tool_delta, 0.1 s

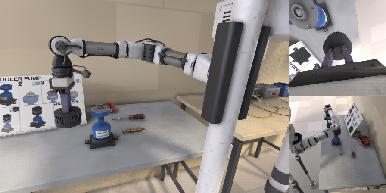R -289 234 561, 0 100 0, 21 0 -98, 30. Base. Camera 441, 1 31 95, 100 -4 0

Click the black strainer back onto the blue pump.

R542473459500501500470 B500500500
